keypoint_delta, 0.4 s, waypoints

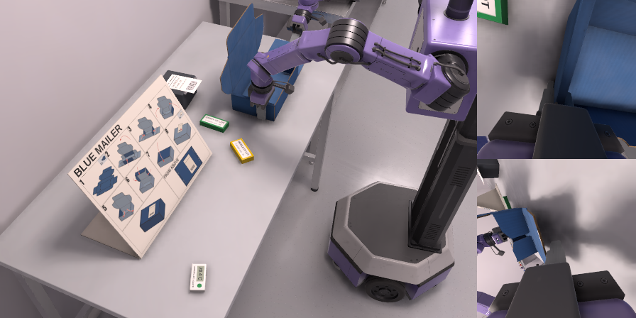R 201 1018 1583, -32 62 -71, 26 78 57, 0. L 78 1039 1227, 5 99 12, 41 -13 90, 13. Base. Camera 1060, 0 72 70, 100 0 0

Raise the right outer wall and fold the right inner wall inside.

R480432454504516510506514513 L508499517483507462491498479 B500500500
